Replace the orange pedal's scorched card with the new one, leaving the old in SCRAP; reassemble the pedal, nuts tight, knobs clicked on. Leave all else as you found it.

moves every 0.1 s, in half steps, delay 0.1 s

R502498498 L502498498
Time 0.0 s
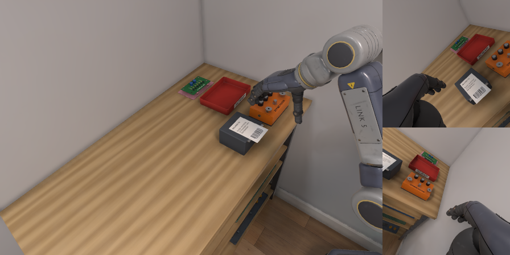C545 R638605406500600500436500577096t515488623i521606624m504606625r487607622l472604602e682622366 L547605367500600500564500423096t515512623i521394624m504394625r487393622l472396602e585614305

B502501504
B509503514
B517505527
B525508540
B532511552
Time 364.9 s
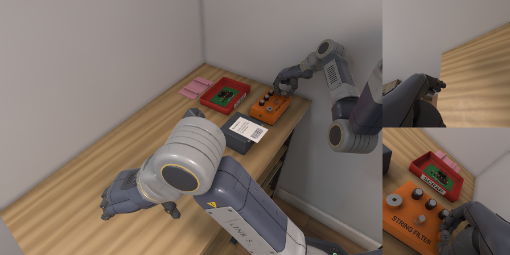C545 R581657446500600500426500567017t515532623i524562625m506564625r490541564l479539557e599629360 L469605303500600500596500473096t515512623i521394624m504394625r487393622l472396602e536614273

R502500498502582500500t502516495i498490497m499489496r500500497
R502500498502582500500l501501498
R502500498500586500500r500500497l500500498
R502500498500588500500l500500498
R502500498500590500500m500490496r499500497l500500498
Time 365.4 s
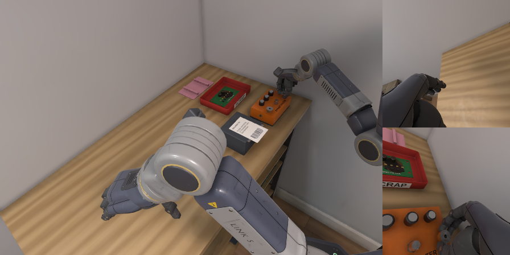C545 R580657446500600500495500600016t515532623i524562625m506564625r491540560l479539554e614629352 L470605303500600500596500473096t515512623i521394624m504394625r487393622l472396602e536614273

R504500498500582500500
R504500498500548500500
Rt501515495r500501498l500501499
R504498498500502500500
hold
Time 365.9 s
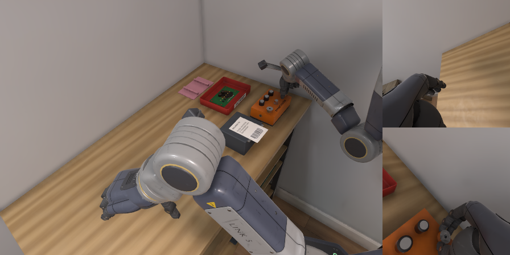C545 R580657446500600500541500591016t515532623i524562625m506563625r490541557l479540552e607629356 L469605303500600500596500473096t515512623i521394624m504394625r487393622l472396602e536614273

Ri498491497r500502499l500501499
R504500498500504500500
R504500498500516500500
R504500498500528500500
R504500498500532500500
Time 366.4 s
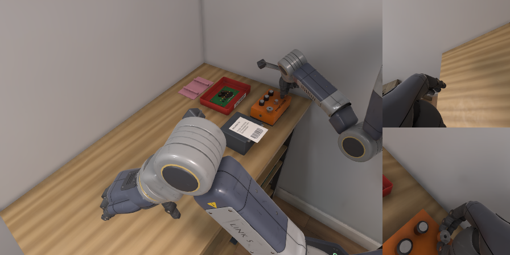C545 R580657446500600501549499587016t515532623i524562625m506563625r490543556l478542551e605629356 L470605303500600500596500473096t515512623i521394624m504394625r487393622l472396602e536614273

R504498498500532500500m500492497
R504500498498534500500
R504500498498530500500
R502498498500516500500
hold
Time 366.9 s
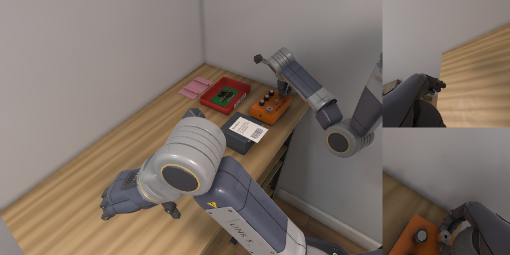C545 R580657446500600500571499570016t513532623i524561625m506563625r490543556l478542551e596629360 L470605303500600500596500473096t515512623i521394624m504394625r487393622l472396602e536614273

Rt505515496m500491497
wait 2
Rt505514496i498493498m500492497
R500500500t505513496i499494498
Rt505512497m500493497
Rt505511497
Ri498495498
Rm500494498
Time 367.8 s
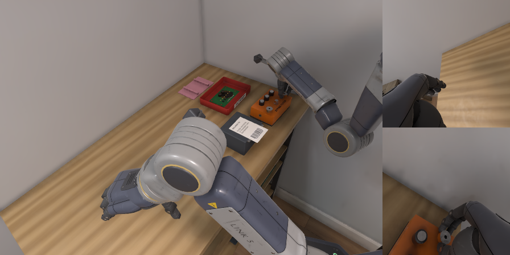C545 R580657446500600500571499570016t514531624i524561625m506563625r490543556l478542551e596629360 L470605303500600500596500473096t515512623i521394624m504394625r487393622l472396602e536614273

R500500500500502500500
R500500500500510500500t505513496i499494498m500493497
R502500498500522500500i499493498m500492497
R502500498500528500500t506514496
R502500500500530500500
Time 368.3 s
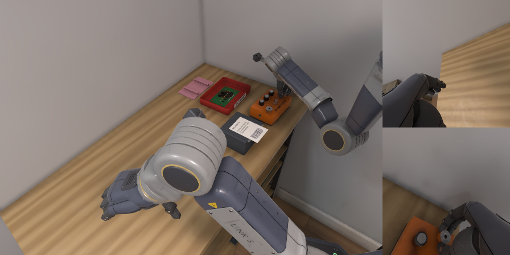C545 R580657446500600500579499562016t514531624i524561625m506563625r490543556l478542551e593628361 L470605303500600500596500473096t515512623i521394624m504394625r487393622l472396602e536614273

R502500500500530500500
R502500500500530500500
R502500500500520500500
hold
R502500498500502500500
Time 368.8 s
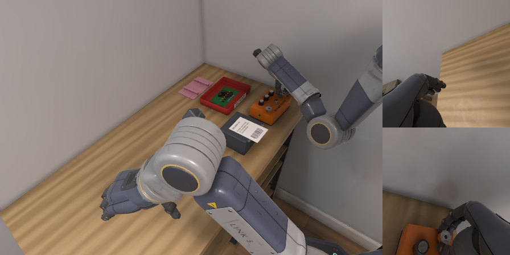C545 R580657446501600500590499543016t514531624i524561625m506564625r490543556l478542551e586626364 L470605303500600500596500473096t515512623i521394624m504394625r487393622l472396602e536614273

Rt507513496i498494498
Rt506511497i498495499m500493498
Rt503505499i499498499m500497499
R500500500500502502500t500499500i501500500m500501500
R500494500t500498500i500502500m500502500
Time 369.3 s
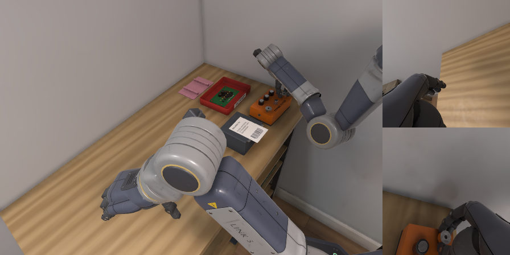C545 R580657446501600500591499542017t514531624i524561625m506564626r490543556l478542551e586626365 L470605303500600500596500473096t515512623i521394624m504394625r487393622l472396602e536614273

R502486498500500500500t500497500i500503500m500502500
R502474498t500497500i500504500m500503500
R502464498t501491500i500510500m500508499r500498502l500499501
R508450497502496498500t501490500i500512500m500510499r500498506l501498505
R515440494505492493500t501492500m500507500r500500505l500499504
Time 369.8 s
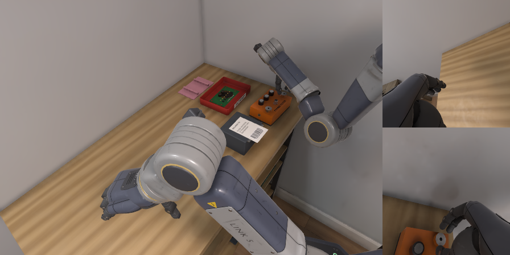C545 R580650446501600500591499542033t514523624i524570625m506572625r490541557l478541551e584625365 L470605303500600500596500473096t515512623i521394624m504394625r487393622l472396602e536614273

R527434489509486489500i499505500r500500503l501498503
R539432485510480483500r500500502l500499504
R544434483512478481500r500500502
R542438483512478481500r500500502l500501503
R537450486510480485500r500500502l501500502
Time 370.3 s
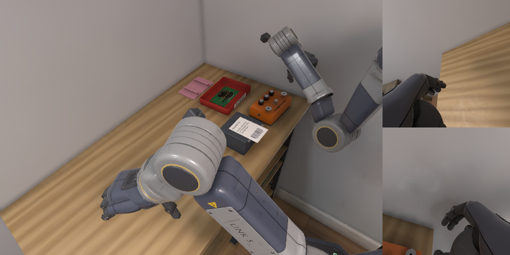C545 R589632443513599511581483556044t515517624i523577625m506576625r490541563l478539558e589627363 L470605303500600500596500473096t515512623i521394624m504394625r487393622l472396602e536614273

R527464491507486489500r500500502
R517480494505492493500
Rr500499501
Rr500499501
hold
